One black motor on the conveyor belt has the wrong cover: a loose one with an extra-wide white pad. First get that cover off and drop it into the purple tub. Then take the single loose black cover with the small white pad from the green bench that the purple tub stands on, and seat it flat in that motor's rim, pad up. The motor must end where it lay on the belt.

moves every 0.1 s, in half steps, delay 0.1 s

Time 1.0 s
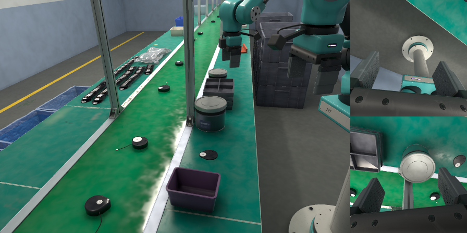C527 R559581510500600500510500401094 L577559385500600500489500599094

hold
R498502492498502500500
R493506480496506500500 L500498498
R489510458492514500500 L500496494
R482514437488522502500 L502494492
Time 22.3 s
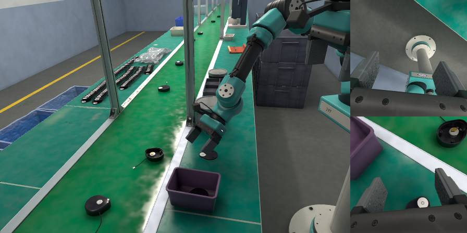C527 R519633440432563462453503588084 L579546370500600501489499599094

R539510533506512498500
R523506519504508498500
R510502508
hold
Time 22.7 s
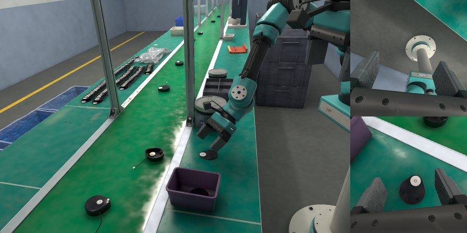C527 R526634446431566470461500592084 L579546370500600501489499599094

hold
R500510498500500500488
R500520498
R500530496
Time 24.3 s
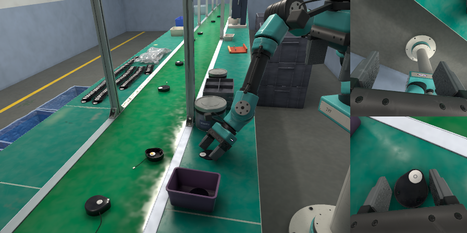C527 R526645445430565471462500592067 L579546370500600501489500599094

hold
R500504498500500500494
hold
hold
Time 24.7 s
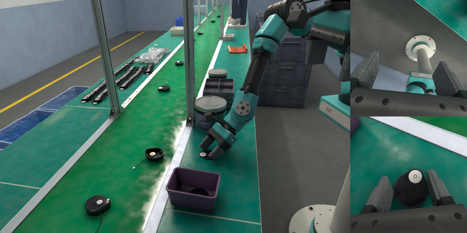C527 R526645445430565471462500592060 L579546370500600501489500599094

R500502500
R500498500500500498494
R500490500
R500480500
R500476498
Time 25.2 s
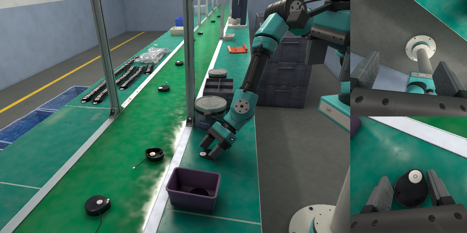C527 R526643445431566471462501592060 L579546370500600501489499599094

R500474498
R498478500
R498484502
R500492500
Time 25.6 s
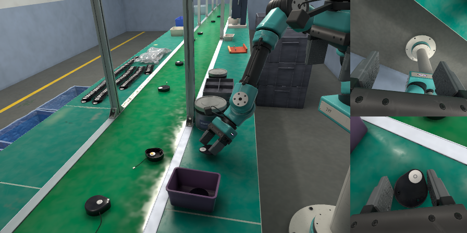C527 R526638445431566471462501592060 L579546370500600501489499599094

hold
R500500500
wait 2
R490494500502504502500
R476488503502508504500
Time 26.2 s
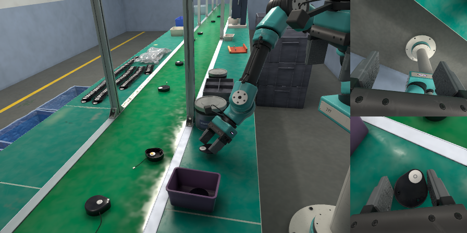C527 R526637445430565472463500593060 L579546370500600501489500599094

R456480503502514506500
R438472506502520508500
R422472506502524506500
R412478509502528504500
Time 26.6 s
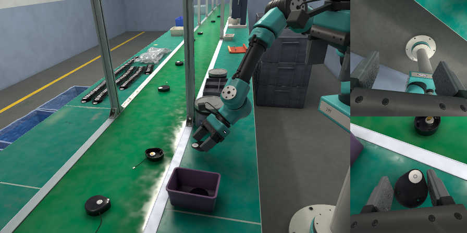C527 R515633446424563481474497596060 L579546370500600501489500599094

R408492509500528500500
R410502507498524496500
R416512508496520496500
R426518506496516496500
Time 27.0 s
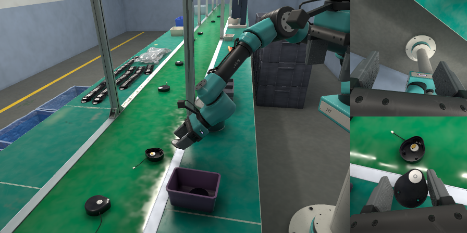C527 R496631448423564497493497600060 L579546370500600500489500599094

R448518506496512496500
R468512503496506498500
hold
R496502500
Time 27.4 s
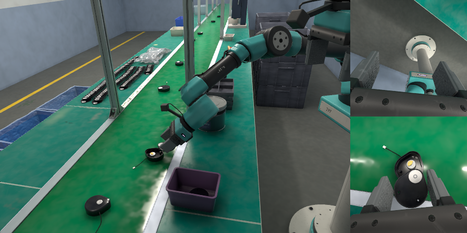C527 R486634449425566500501500600060 L579546370500600501489500599094

hold
hold
R492504500500502500500
R480506501
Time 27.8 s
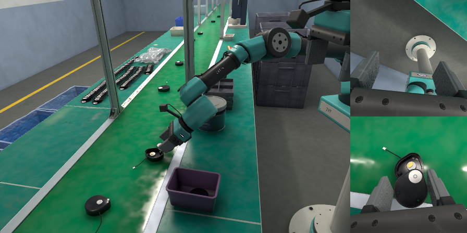C527 R485635448424565501501500600060 L579546370500600501489500599094

R466512499
R456512499
R460516499
R470512501
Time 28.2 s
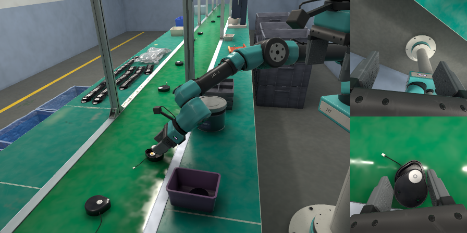C527 R478637449425566501502500600060 L579546370500600501489500599094

R482512501500502500500
R492510498
R500508498
R500504500
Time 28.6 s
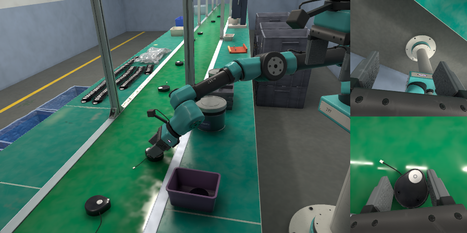C527 R475639449425566502502500600060 L579546370500600501489500599094

R500502500
hold
hold
R500502500500500500526
hold
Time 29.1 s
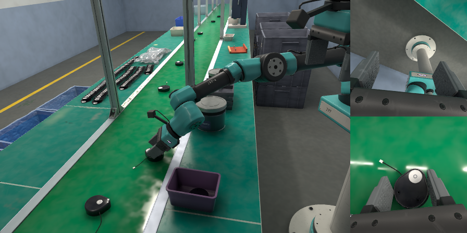C527 R475640449425566502502500600063 L579546370500600501489500599094

hold
hold
hold
hold
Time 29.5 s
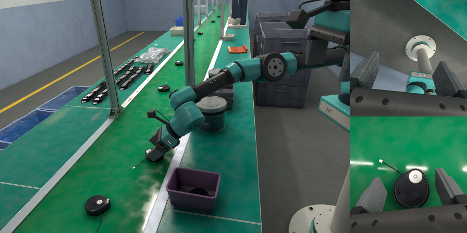C527 R475640449425566502502500600086 L579546370500600501489500599094

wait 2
R498494498500498502503
R496488498500496506500
R492484496500492512500
R488482494501488518500
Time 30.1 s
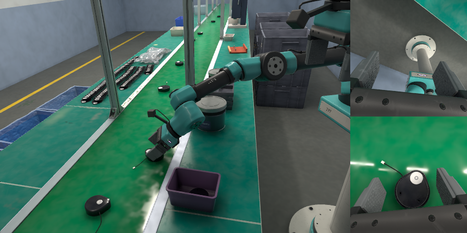C527 R474638448422562499499500600089 L579546370500600501489500599094

R486486492499482524500
R484488492497478528500
R484492492497474526500
R486494492497472522500
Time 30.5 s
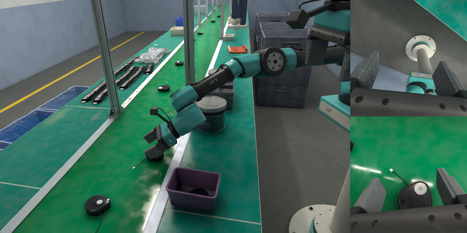C527 R470635446413546485483500599089 L579546370500600501489499599094

R492496496497468518500
R496496498496468516500
R500498502496476510500
R502500500498484504500
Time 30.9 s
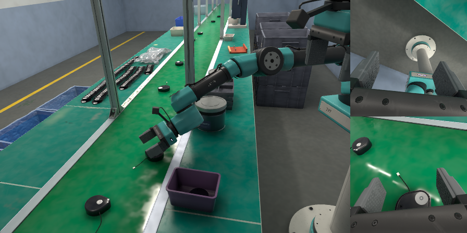C527 R470634446413536465463499593089 L579546370500600501489499599094

R500498502498488502500
R500500500500488500500
R502500500500488500500
R502500500500488500500
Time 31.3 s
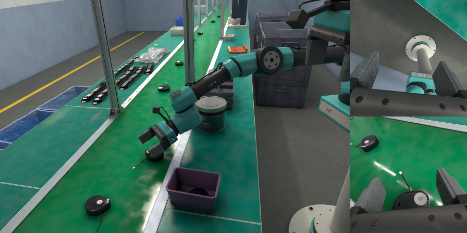C527 R470634446416534457454499589089 L579546370500600501489499599094

R506502504500480498500
R514504502502470498500
R518504505504464496500
R520506505506464492500
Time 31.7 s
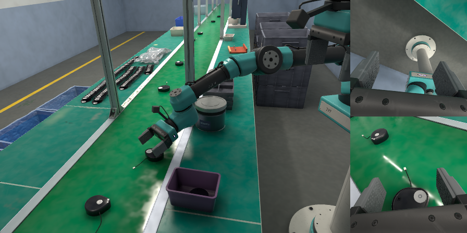C527 R473635446428536441437499577089 L579546370500600501489499599094

R518512505506472490500
R516522506506478490500
R510528504506486494500
R506532500502494498500
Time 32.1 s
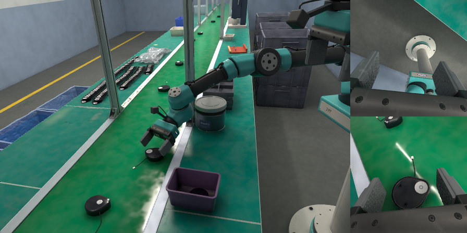C527 R476639448441544432424500565089 L579546370500600501489500599094

R502526498500498500500
R500516500
R500506500
hold
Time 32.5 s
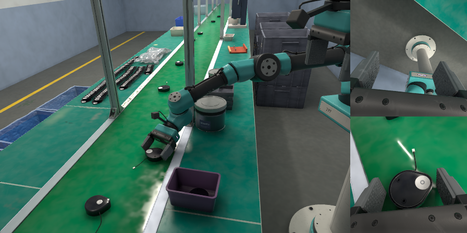C527 R476643447442544431424500565089 L579546370500600501489500599094

hold
R500500500500500500463
hold
hold
hold
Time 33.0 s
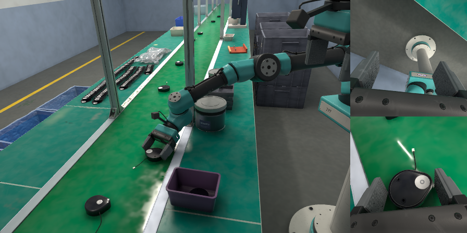C527 R476643447442544431424500565074 L579546370500600501489500599094

hold
hold
hold
R498496502
R498492504500502500500
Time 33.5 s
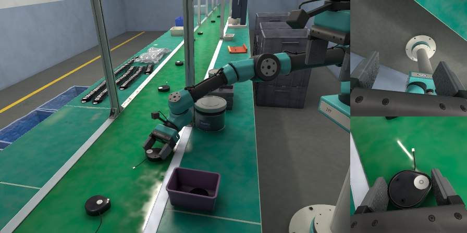C527 R476643448442544432424500565073 L579546370500600501489500599094

R490488512500506500500
R481486523500512500500
R471490537500520500500
R462494551500528500500
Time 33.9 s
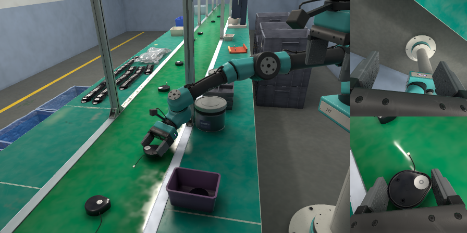C527 R472640452436544437430500571073 L579546370500600501489499599094

R456498559500532500500
R454500561502534500500
R458504555502532502500
R465506545500526502500
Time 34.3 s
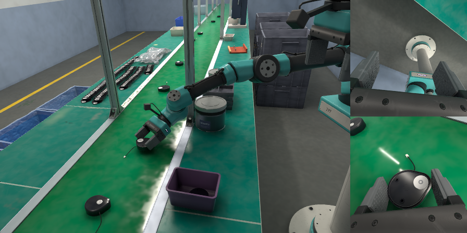C527 R463640465423544454448500586073 L579546370500600501489500599094

R477510529500518502500
R486510514500510502500
R494510506500504500500
R498508502500502500515
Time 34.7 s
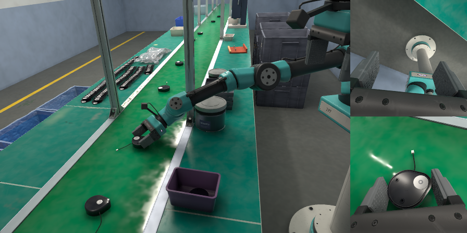C527 R459643470419544461456500590073 L579546370500600501489500599094

hold
hold
R500500500
hold
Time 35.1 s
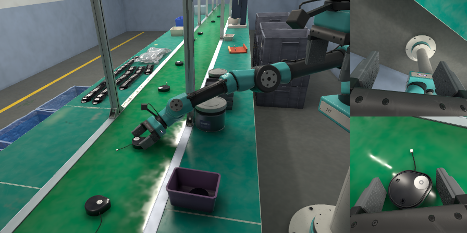C527 R459643470419544461457500590088 L579546370500600501489500599094

hold
R502492500500500500506
R504482500
R508464496500498498500
R514450488500496498500
